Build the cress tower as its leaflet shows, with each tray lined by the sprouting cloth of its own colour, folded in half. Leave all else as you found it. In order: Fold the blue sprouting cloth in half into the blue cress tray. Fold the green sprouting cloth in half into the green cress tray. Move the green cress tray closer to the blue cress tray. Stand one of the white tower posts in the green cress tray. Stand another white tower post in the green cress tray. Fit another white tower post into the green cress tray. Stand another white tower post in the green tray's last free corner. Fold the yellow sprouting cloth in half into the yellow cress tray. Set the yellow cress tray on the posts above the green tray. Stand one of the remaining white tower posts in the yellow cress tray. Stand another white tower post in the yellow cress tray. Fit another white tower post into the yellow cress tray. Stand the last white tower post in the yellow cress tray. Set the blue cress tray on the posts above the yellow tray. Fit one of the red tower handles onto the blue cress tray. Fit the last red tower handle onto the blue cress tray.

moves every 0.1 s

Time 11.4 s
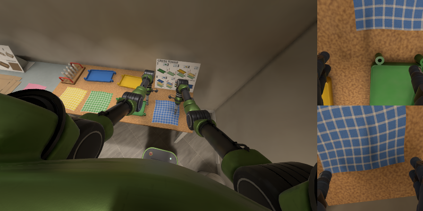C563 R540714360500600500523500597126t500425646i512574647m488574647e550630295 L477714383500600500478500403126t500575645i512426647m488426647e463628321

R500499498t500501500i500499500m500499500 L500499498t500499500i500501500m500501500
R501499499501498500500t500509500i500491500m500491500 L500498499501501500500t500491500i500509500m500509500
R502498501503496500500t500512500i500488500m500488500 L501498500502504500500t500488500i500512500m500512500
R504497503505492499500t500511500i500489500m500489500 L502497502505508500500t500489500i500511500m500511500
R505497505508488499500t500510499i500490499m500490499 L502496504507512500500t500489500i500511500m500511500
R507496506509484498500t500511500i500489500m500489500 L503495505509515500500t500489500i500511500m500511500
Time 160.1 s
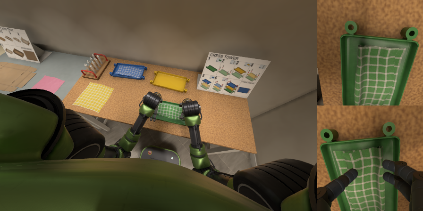C562 R543675325500600500477500403041t500471645i512528646m488528646e557656231 L496675336500600500522500598126t500603627i512399629m488399629e447656254

Rt500441490i500554493m500554493
Rt500443482i500559483m500559483
Rt500459480i500545481m500545481
Ri500526485m500525485
hold
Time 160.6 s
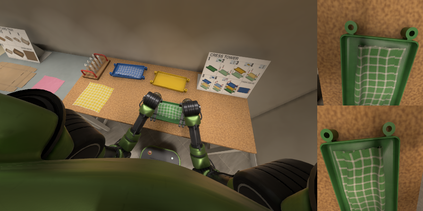C562 R543675325500600500477500403126t500400629i512599631m488599632e557656231 L496675336500600500522500598126t500603627i512399629m488399629e447656254

hold
R501501500i500501499 L499500500
R502502501 L499502502
R503504503 L498504504
R504505504 L498506505
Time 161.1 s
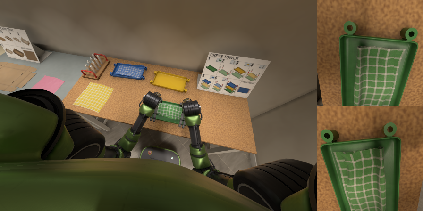C562 R544676325500600500477500403126t500398627i512602629m488600630e557656231 L495676336500600500522500598126t500603627i512399629m488399629e447656254

R505507505 L498507507
R506509505 L498509507
R506510505 L498510507
R506511505 L497512506
R504512503 L498512504
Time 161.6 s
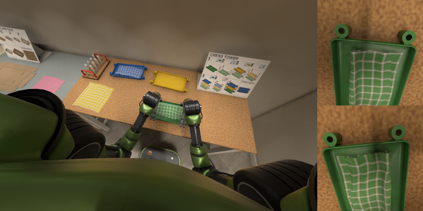C562 R546679327500600500477500403126t500398627i512602629m488600630e557656231 L495679339500600500522500598126t500603627i512399629m488399629e448656255

R502513502 L499513503500501500500
R501514501 L500513501
R500514500 L500513501
R500514500 L500514500
R500513500 L500514500
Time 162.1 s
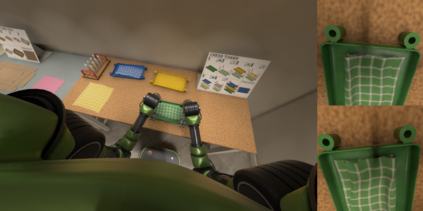C562 R547685328500600500477500403126t500398627i512602629m488600630e557656230 L494685341500600500523500597126t500603627i512399629m488399629e447656254

R500512500 L500513499
R500511499 L500511499
R500509499 L500509499
R500507499 L500506499
hold
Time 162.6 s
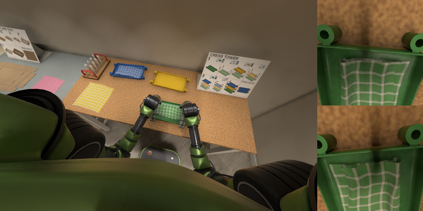C562 R547689329500600500477500403126t500398627i512602629m488600630e558656229 L494689341500600500523500597126t500603627i512399629m488399629e446656253

hold
hold
hold
Rt500509507i500490506m500490506 Lt500491507i500510506m500510506
Rt500513509i500487508m500487508 Lt500487509i500513508m500513508
Ri500487508m500487508 Lt500488508i500513508m500513508
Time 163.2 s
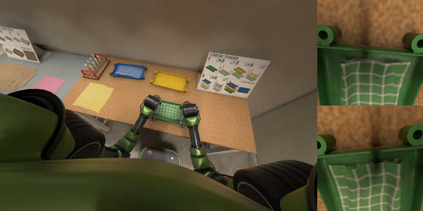C562 R547690329500600500477500403126t500406633i512593635m488592635e558656229 L494690341500600500523500597126t500594633i512408635m488408635e446656252

Rt500509506i500488508m500493505 Lt500490507i500511508m500511508
Rt500498499i500501500m500500499 Lt500502498i500500499m500500499
Rt500503502i500498501m500497502 Lt500498501i500503501m500503501
Rt500508504i500495502m500494503 Lt500493504i500506503m500506503
Rt500510506i500493504m500492505 Lt500491505i500507504m500507504
Rt500514507i500488506m500487507 Lt500488507i500511506m500511506
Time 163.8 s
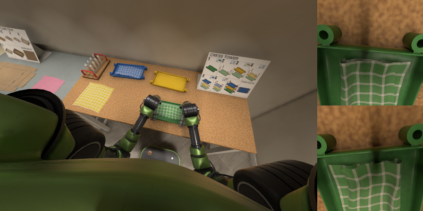C562 R547690329500600501477500403126t500408634i512591636m488591636e558656229 L494690341500600500523500597126t500592634i512409636m488409636e446656253

hold
Li500511506m500511506
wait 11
R500498499 L500499500
R500491499e500491500 L500492500e500491500
R500482500e500482500 L500482500e500482500
R500471500t500513507i500491505e500474501 L500472500e500474501
R500467500e500472502 L500466499t500491505i500511506m500510506e501472502
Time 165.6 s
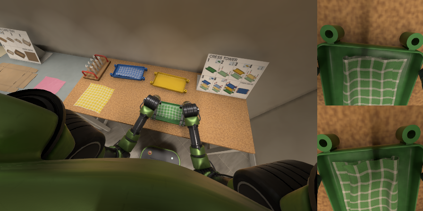C562 R546687329500600501477501403126t500416638i512585639m488585639e556654229 L493687342500600500524500597126t500585638i512415639m488415639e445654254

R500467499t500504503i500494504e500472503 L500467499t500494503m500507504e501472502
R500472499t500515508i500483509m500485508e500472501 L500471499t500494503i500506503m500506503e500472500
R500480499t500508504i500503499m500504499e500475499 L500480499t500504499i500496499m500498500e499475499
R500508499t500512503i500498502m500498503e501493496 L500508499t500497503i500504504m500504504e498493497
Rt500505500i500493501m500492501e500511499 Lt500489504i500509504m500509504e499511499
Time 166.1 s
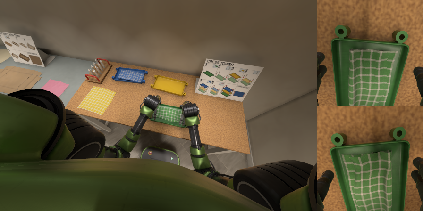C563 R548693324500600501477500403126t500430646i512578644m488578644e558659224 L495693336500600500523500597126t500582641i512420643m488420643e447659248

Rt500505500i500492503m500490502e500522502 Lt500491504i500510504e501522501
Ri500491502m500492501 L500502500t500491502i500510502m500511501
Ri500493501m500495500 Lt500494500m500505500
Li500505500m500504500
Rt500505501i500497501m500496501 Lt500499500i500501500m500501500
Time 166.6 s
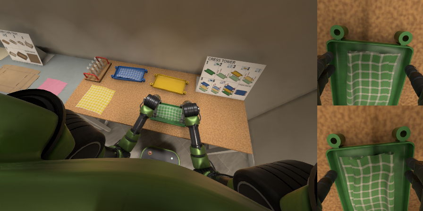C563 R548688331500600500477500403114t500435646i512566647m488566647e558656231 L495688343500600500524500597117t500568645i512433647m488434647e447656255

Rt500500499i500499500m500499500 Lt500493502i500505501m500506501
Rt500506500i500494500m500493500 Lt500493500i500506500m500506500
R500500500t500511500i500489500m500489500 L500500498t500489500i500511500m500511500
R500500502t500512500i500489500m500489500 L499499497t500491499i500510499m500510499
R500499503t500511500i500489500m500489500 L499499495t500489499i500510499m500510499
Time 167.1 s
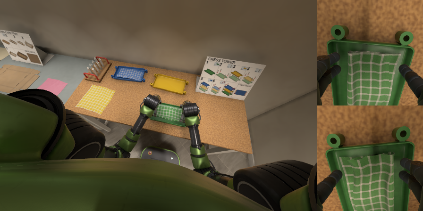C563 R544689328500600500477500403092t500446646i512555647m488554647e554656229 L491689340500600500523500597095t500556646i512444647m488445647e442656253

R500499504t500511500i500489500m500489500 L499499494t500489500i500511500m500511500
R501499505t500512500i500489500m500489500 L499499493t500488500i500512500m500512500
R501500506t500512500i500489500m500488500 L498499492t500488500i500512500m500513500
R502500508t500512500i500489500m500488500 L498500490t500488500i500512500m500512500
R502499509t500512500i500488500m500488500 L498500489t500488500i500512500m500512500
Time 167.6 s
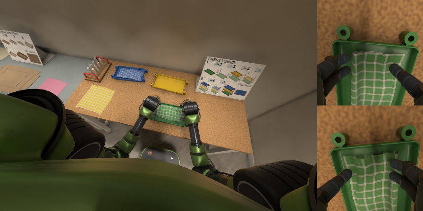C563 R544689331500600500477500403059t500463646i512540647m488538647e553656231 L491689338500600500523500597061t500539645i512461647m488462646e441656251

R502499510t500512500i500488500m500488500 L498500488t500488500i500512500m500512500
R501499510t500512500i500488500m500488500 L498499488t500488500i500512500m500512500
R501500510t500506500i500487500m500488500 L498499488t500488500i500512500m500512500
R501499510t500506500i500494500m500494500 L498500488t500497500i500502500m500502500
R502499510i500494500m500495500 L498500488t500493498i500505499m500505499
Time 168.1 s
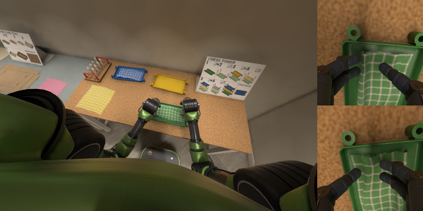C563 R545689335500600500477500403029t500477646i512523647m488522647e553656236 L490689333500600500523500597029t500523646i512476647m488477647e438656247

R502499510t500504499i500497499m500498499 L498499489t500497500i500504500m500504500
R502499510t500501500m500498500 L498499489t500495499i500504499m500504499
R502499510i500498500 L498500488t500500501i500501501m500500501
R502499510 L498500488t500498500i500502500m500501500
R502500509 L498499488t500494498i500505499m500505499
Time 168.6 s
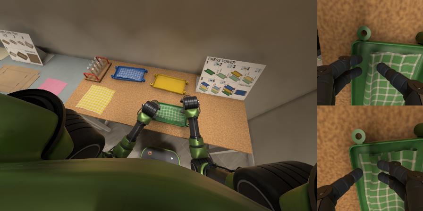C563 R546689340500600500477500403023t500479646i512520647m488520647e552656240 L489689329500600500523500597023t500519645i512479647m488480647e436655244

R501500509 L498499488t500501500i500502500m500501500
R501500510 L498500488
R501499510 L498500488
R502499510 L498499489
R502499509 L498499489
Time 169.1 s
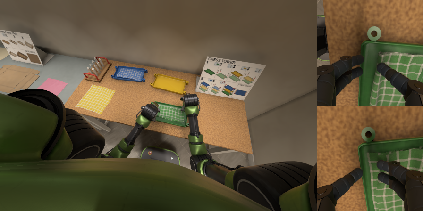C563 R546689344500600500477500403023t500479646i512519647m488519647e552656244 L488689324500600500523500597022t500520645i512481647m488481646e433654241

R501499507 L498499491
R501499506 L499500492
R501500505 L499500493500499500500
R501500504 L499500494
hold
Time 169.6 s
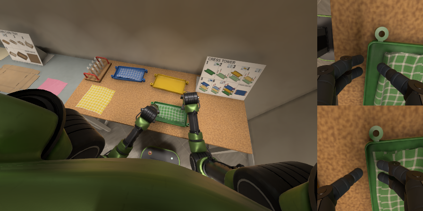C563 R547689347500600500477500403023t500479646i512519647m488519647e552655247 L488689322500600500523500597022t500520645i512481647m488481646e431654239

R500501501 L500501497
R500503500 L500503498
R500505499 L500506499
R500508499 L500508499
R500510499 L500510499
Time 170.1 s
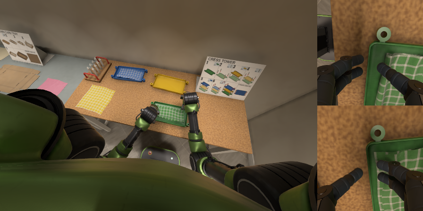C563 R547691347500600500477500403023t500479646i512519647m488519647e552655246 L488691321500600500523500597022t500520645i512481647m488481646e430653239

R500510499 L500510499
hold
L500503499
hold
hold
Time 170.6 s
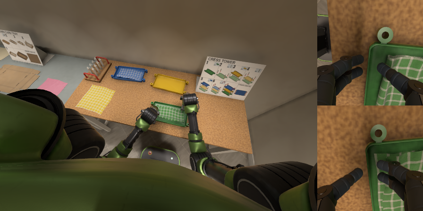C563 R547693347500600500477500403023t500479646i512519647m488519647e552656246 L488693321500600500523500597022t500520645i512481647m488481646e430653238

R500501499 L500501499
R500503500 L500502499
R500505500 L500505498
R500507500 L500507498
R500508500 L500509498
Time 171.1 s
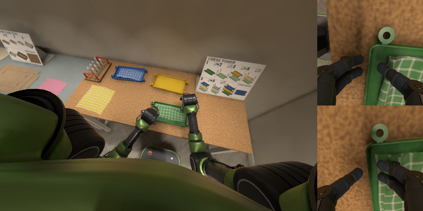C563 R547695348500600500477500403023t500479646i512519647m488519647e552656246 L488695321500600500523500597022t500520645i512481647m488481646e429653238

R500508500 L499509498
R500507500 L499507498
R501505500 L499505498
R501503499
hold
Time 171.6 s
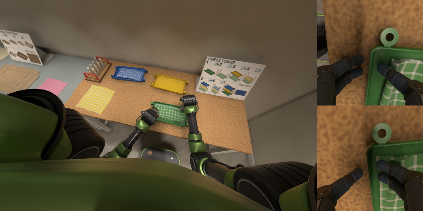C563 R547698348500600500477500403023t500479646i512519647m488519647e552656246 L487698321500600500523500597022t500520645i512481647m488481646e429653237

R500500499
L500500499
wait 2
Rt500506500i500494500m500494500 Lt500496500i500505500m500505500
hold
Rt500506500i500494500m500494500 Lt500496500i500505500m500505500
Rt500506500i500494500m500494500 Lt500496500i500505500m500505500
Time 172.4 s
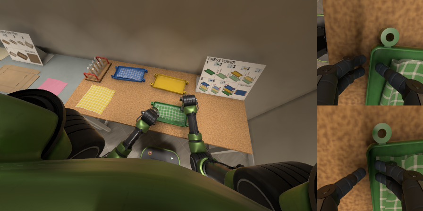C563 R547698348500600500477500403012t500485646i512514647m488514647e552656246 L487698320500600500523500597014t500517645i512486647m488485647e429653237

Rt500506500i500494500m500494500 Lt500496500i500505500m500505500
Rt500506500i500494500m500494500 Lt500496500i500505500m500505500
Rt500506500i500494500m500494500 Lt500496500i500505500m500505500
Rt500502499i500498499m500499499 Lt500496500i500505500m500505500
Rt500508496i500494497m500494497 Lt500496500i500505500m500505500
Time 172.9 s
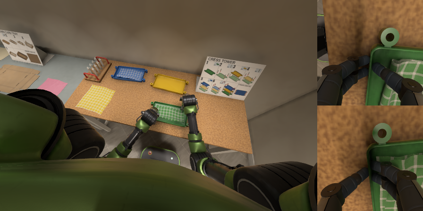C563 R547698348500600500477500403000t500491646i512508648m488508647e552656246 L487698320500600500523500597002t500511645i512491647m488491647e429653237

Rt500514492i500489494m500489494 Lt500496500i500500499m500500499
Rt500519489i500486493m500486493 Lt500499500i500502499m500502499
Rt500518490 Lt500493497i500508497m500507497
Lt500487493i500514494m500513494
Rt500517491 Lt500483490i500517492m500517492
Lt500484491
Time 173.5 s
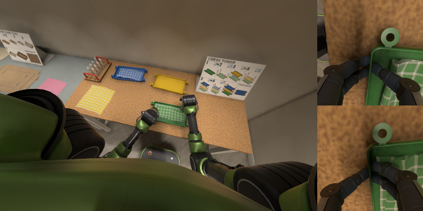C563 R551697350500600500477500403000t500492645i512507646m488507646e556655248 L492697323500600500523500597000t500508644i512493647m488493646e433652240

Ri500486493
Lm500515493
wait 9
R500496499 L500496499
R500490499e500491501 L500490499e500491500
R500481499e500482501 L500481499e500482500
R500472499e500474501 L501473499e500474501
R499471498e500474501 L501472499e500475501
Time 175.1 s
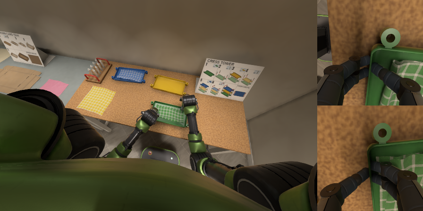C563 R551701343500600500477500403000t500492645i512507646m488507646e556658240 L491701315500600500522500597000t500508644i512494647m488493647e433655232

R499474498e500481501 L500475498e501482501
hold
hold
hold
R500496499500500499500
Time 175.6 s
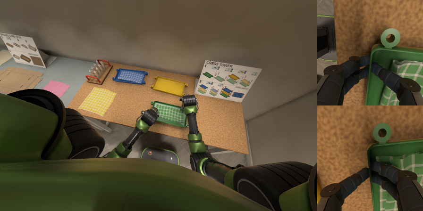C563 R549697349500600500477500403000t500492645i512507646m488507646e554655246 L489697321500600500522500597000t500508644i512493647m488493647e431652237

L501496499
hold
B500501500
B502506500
B504516500
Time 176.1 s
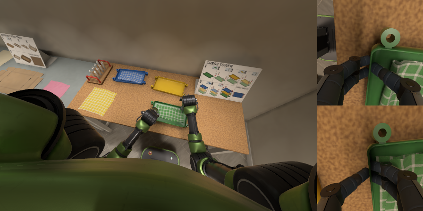C562 R548697349500600500477500403000t500492645i512507646m488507646e553655246 L489697321500600500522500597000t500508644i512493647m488493647e430652238

B508528501
B511538501
B513547501
B515555501
B517562502
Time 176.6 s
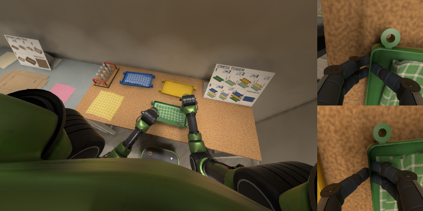C563 R548697349500600500478500402000t500492645i512507646m488507646e557655245 L489697321500600500521500598000t500508644i512493647m488493647e434652235

B518565502
B518567502
B518567502
B518566502
B517563501
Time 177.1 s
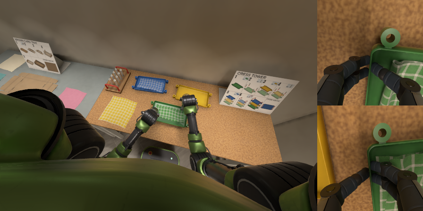C563 R551698347500600500477500403000t500492645i512507646m488507646e556655244 L491698320500600500523500597000t500508644i512493647m488493647e433652236

B515557501
B513550501
B511541501
B509531501
B506520501
